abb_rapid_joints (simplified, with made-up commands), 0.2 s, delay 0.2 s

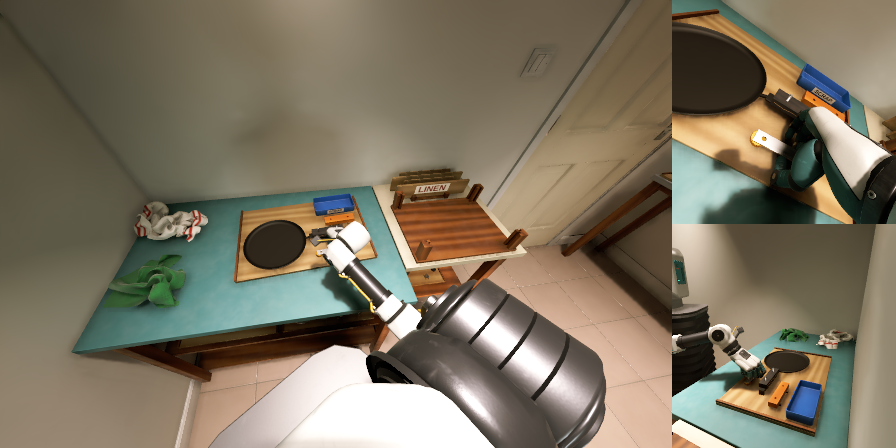R joints -2 19 105 7 -65 35, 446 -339 823, 7 14 -99, 91 -43 0, 17, tips 17 24 106, 17 69 108, 6 44 74, -10 41 66, -22 39 59. Torso joints 391. Base. Head -38 47. Camera 60 -54 1493, 53 -42 -74, -62 -79 1
MoveAbsJ [-2.2,19.1,105.2,7.1,-65.3,34.7], v10, fine, tool0;
g_MoveTo 17.1;
Set_thumb [16.8,24.2,106.4];
Set_index [17.2,69.1,107.6];
Set_middle [6.3,43.6,73.9];
Set_ring [-10.1,40.7,65.9];
Set_little [-21.6,39.0,59.4];
Set_torso [391.5];
Set_base [0.0,0.0,0.0];
Set_head [-38.2,46.8];

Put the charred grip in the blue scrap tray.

MoveAbsJ [-1.8,20.2,108.1,7.9,-68.5,35.4], v80, fine, tool0;
g_MoveTo 17.7;
Set_thumb [16.7,24.1,106.4];
Set_index [17.2,69.0,107.5];
Set_middle [6.3,43.6,73.8];
Set_ring [-10.2,40.7,66.0];
Set_little [-21.0,39.1,58.9];
Set_head [-38.1,46.8];
